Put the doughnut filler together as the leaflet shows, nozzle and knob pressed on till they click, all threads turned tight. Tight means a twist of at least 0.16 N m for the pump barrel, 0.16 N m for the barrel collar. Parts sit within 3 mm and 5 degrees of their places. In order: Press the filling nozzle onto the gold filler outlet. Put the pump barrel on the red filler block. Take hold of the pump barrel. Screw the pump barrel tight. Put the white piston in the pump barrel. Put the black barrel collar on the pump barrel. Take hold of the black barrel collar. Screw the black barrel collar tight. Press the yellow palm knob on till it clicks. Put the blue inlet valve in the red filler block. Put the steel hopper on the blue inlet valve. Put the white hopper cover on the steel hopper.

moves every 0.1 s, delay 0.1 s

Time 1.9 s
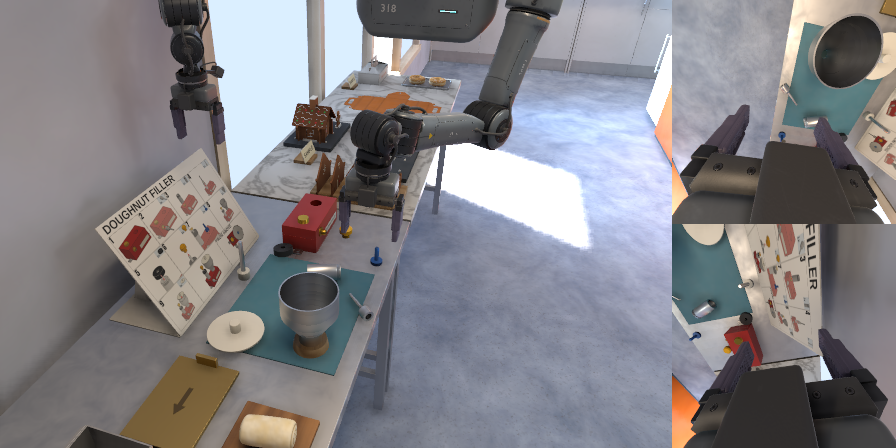C533 R421623533500600500405500531094e414506591 L519643461500600500405500531094e587607518

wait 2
Le502499496
hold
Le503499493
hold
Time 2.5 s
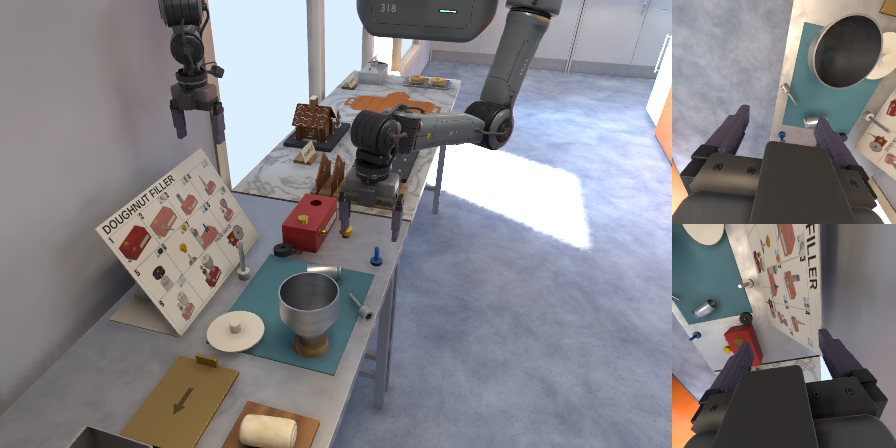C533 R421623533500600500405500531094e414506591 L519643461500600500405500531094e588607516

hold
hold
B501501500
B504505502
B508513506
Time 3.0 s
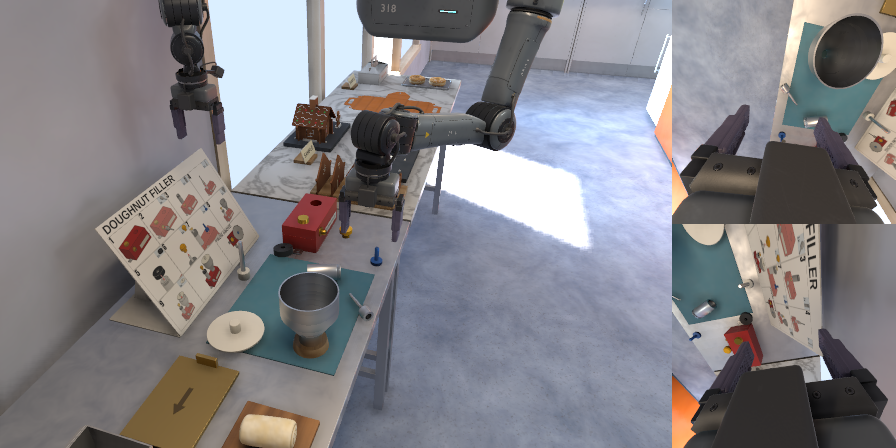C533 R421622532500600500405500531094e414506589 L520643460500600500405500531094e589607515

B514522510
B520529513
B524536516
B528542519
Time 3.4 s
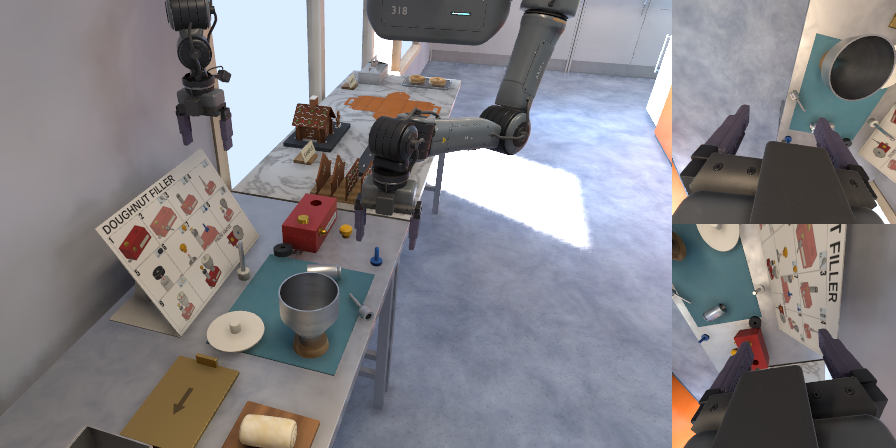C533 R430622519500600500404500528094e423506573 L531643450500600500404500528094e600607505

B531548522
B533552523
B535554524
B536556525
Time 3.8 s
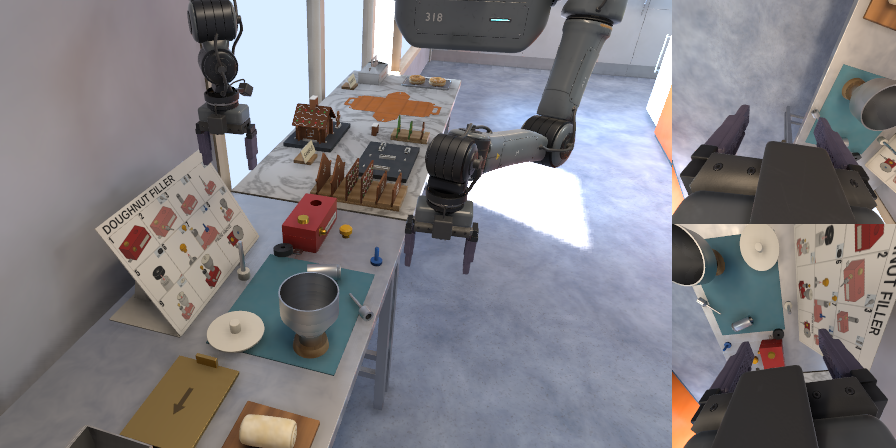C533 R453623487500600500402500520094e440506543 L559643426500600500402500520094e622607487

B537557525
B536556525
B535554524
B533550523
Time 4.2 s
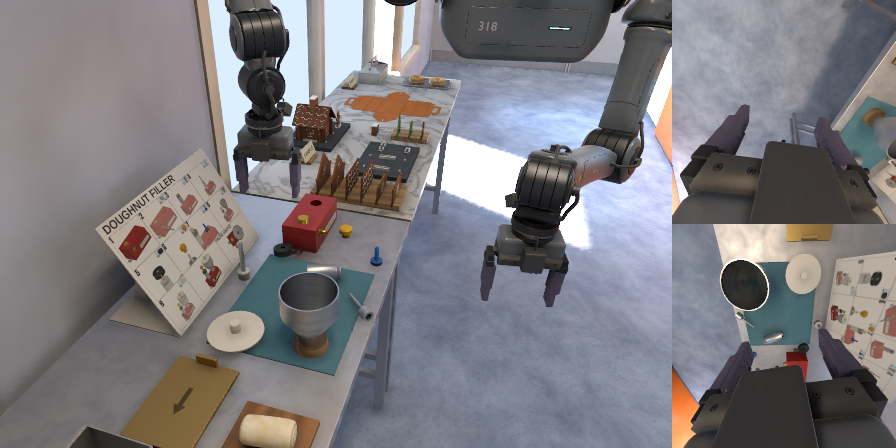C533 R476623460500600500401500513094e461506512 L586643406500600500401500513094e647607470

B530546521
B526540518
B522534515
B518527512
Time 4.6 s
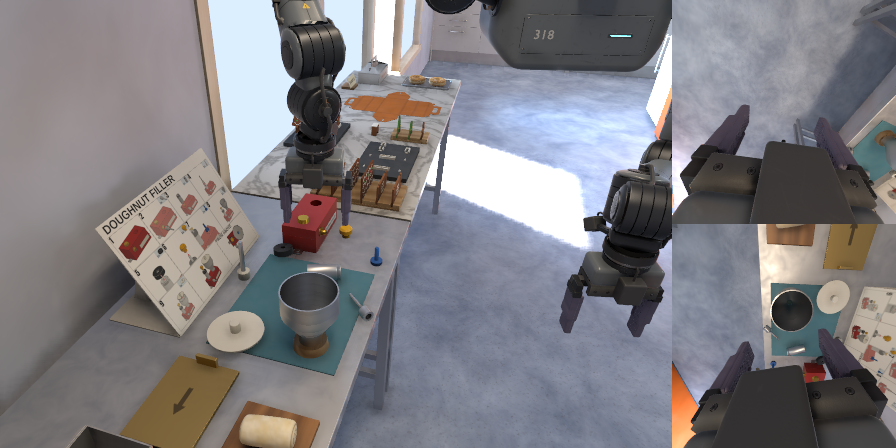C533 R498623437500600500400500507094e479506489 L611643390500600500400500507094e666607459

B513520509
B508511506
hold
hold
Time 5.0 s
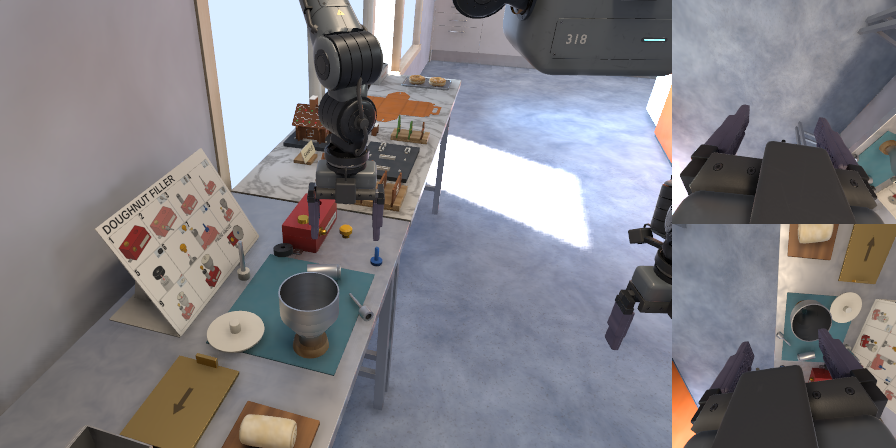C533 R507623429500600500400500505094e485506482 L621643384500600500400500505094e672607455

hold
hold
hold
hold
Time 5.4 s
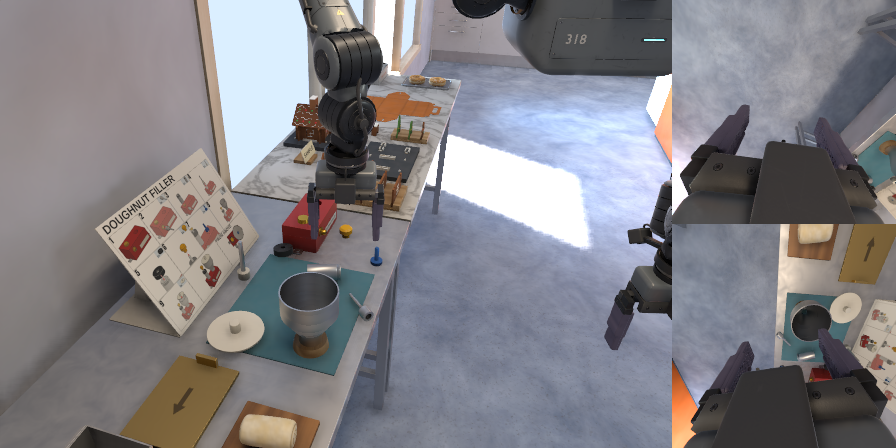C533 R506623429500600500400500505094e484506483 L620643385500600500400500505094e672607455

hold
R500501501
R499503504500498500500
R498506509500497501500
R497509513500496501500e498502508
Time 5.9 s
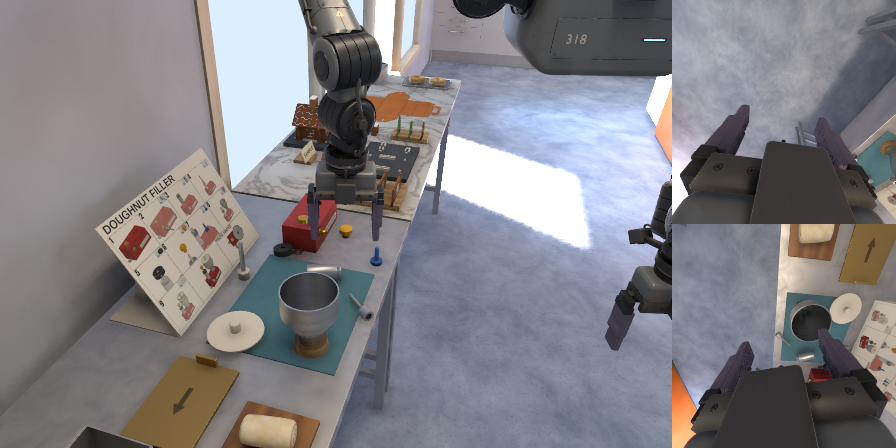C533 R506624431499600500400499503094e484506483 L620643385500600500400500505094e672607455

R497511516500494501500e498504509
R497513519500493501500e498504510
R498514522500492501500e497505514
R501516524500491500500e497506514
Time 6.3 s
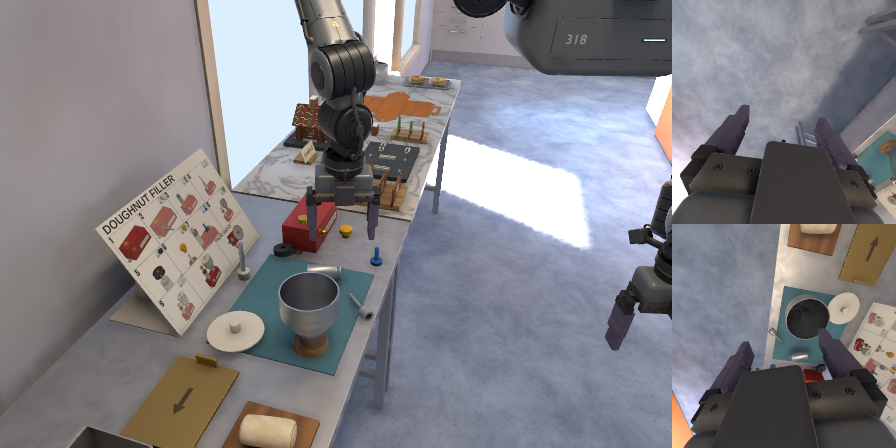C533 R504629439498600500400498492094e483508488 L620643385500600500400500505094e672607455

R504517526500491500500e498506513
R506517527500490500500e498507513
R508517527500490500500e498508513
R510516527500490500500e498509513
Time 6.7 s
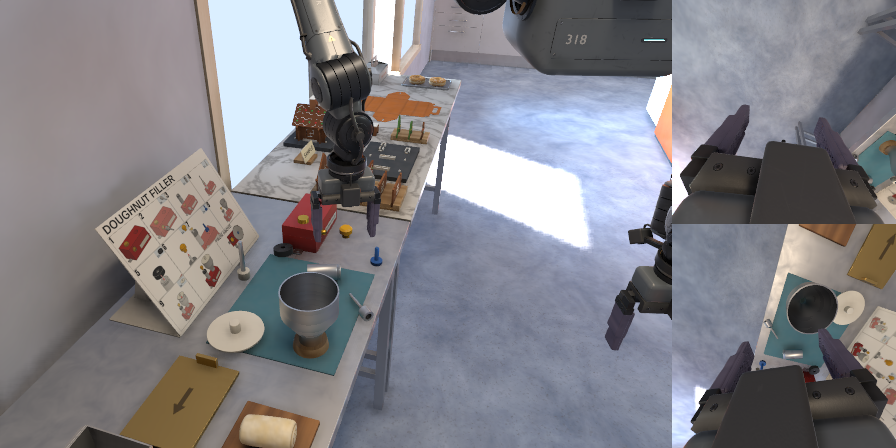C533 R507637451498600499403498477094e482512494 L620643385500600500400500505094e672607455

R512515527500490500500e499509510
R513514525500490500500e499510509
R514512523501491499500e499510508
R514510520501492499500e499509507
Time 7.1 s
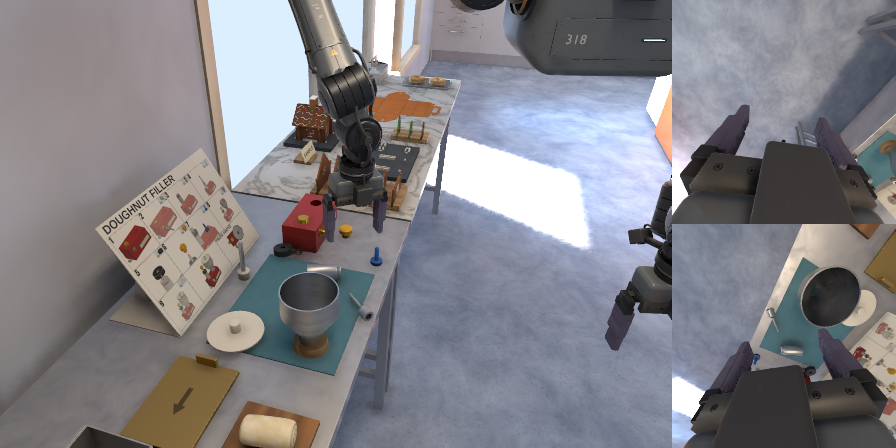C533 R513644463499600500408499462094e482516498 L620643385500600500400500505094e672607455

R512508517500493499500e500508507
R511507514500495499500e499504506
R508505511500496500500e500505502
R506503507500497500500e500504501
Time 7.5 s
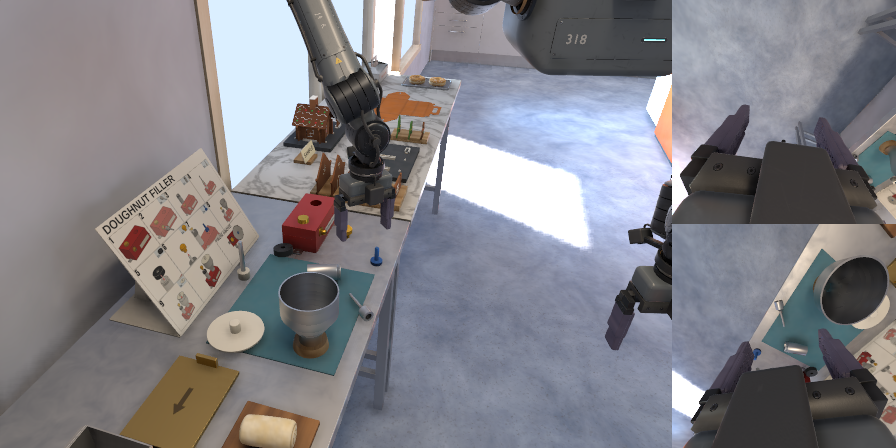C533 R517646468500600500411499455094e481518500 L620643385500600500400500505094e672607455

R503501504e500502502
hold
R500500500
hold
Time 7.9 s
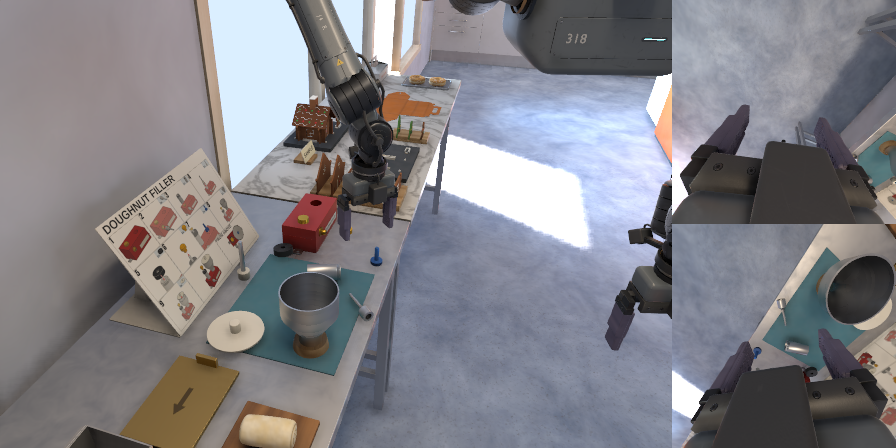C533 R518647469500600500411500454094e481519501 L620643385500600500400500505094e672607455

hold
R499509501500500500460
R499520501500500500460
R501534500500499500460
R500547500
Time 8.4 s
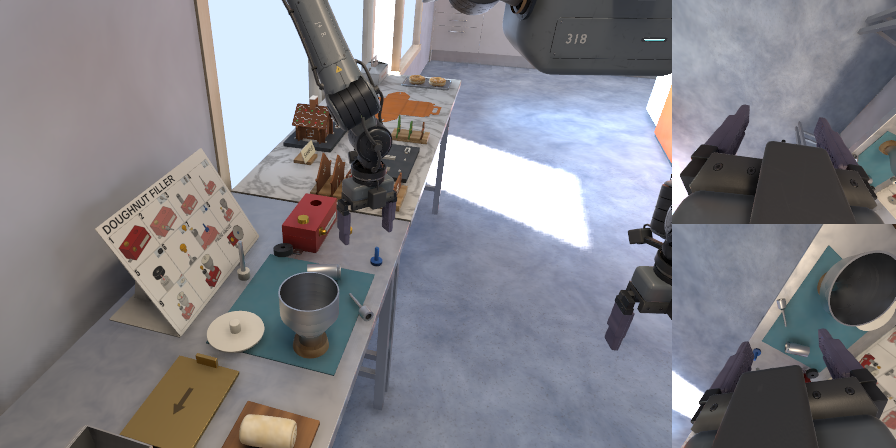C533 R518653469500600500411500454094e481526498 L620643385500600500400500505094e672607455

R500555500
R500558500500500500468
R500557501
R500551501
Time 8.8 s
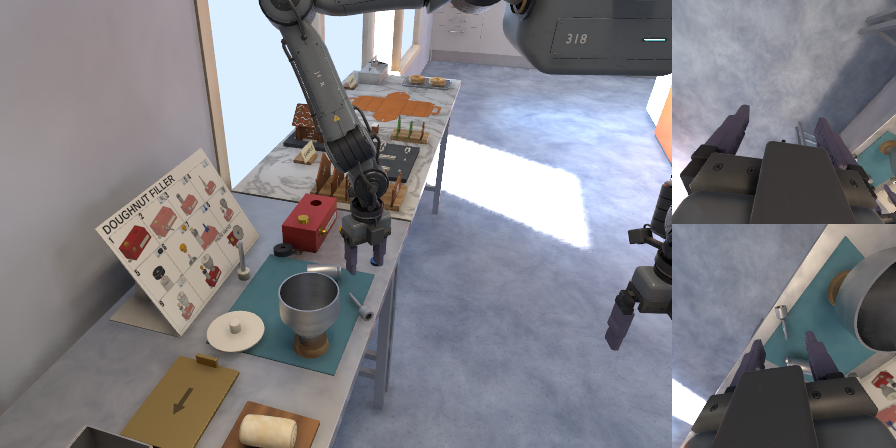C533 R518677469500600500412500453048e482546492 L620643385500600500400500505094e672607455

R500537500
R500523500
R499511499
hold
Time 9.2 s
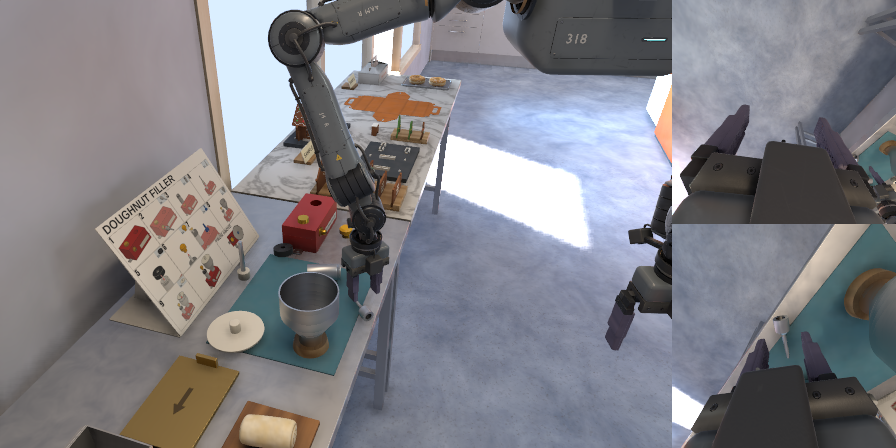C533 R518692469500600500412500453048e485556490 L620643385500600500400500505094e672607455

R500500500
hold
hold
R501509502
R502518503
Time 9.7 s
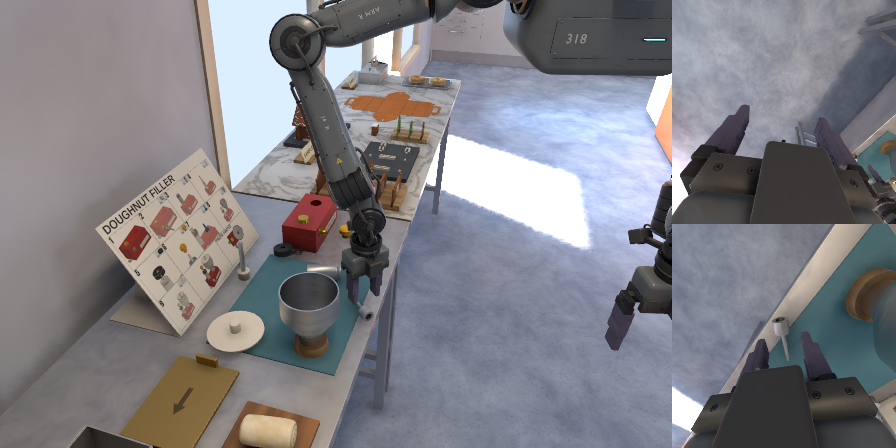C533 R518693469500600500412500453048e485558490 L620643385500600500400500505094e672607455

R503524503
R501525501500501500500
R500521500
R500514500500500500467
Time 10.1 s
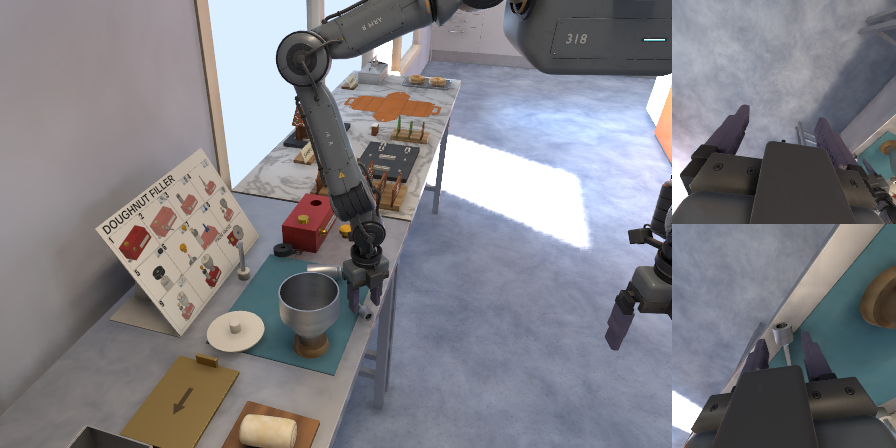C533 R519703470500600500411500454048e489566488 L620643385500600500400500505094e672607455

R499508500
hold
hold
R500500500
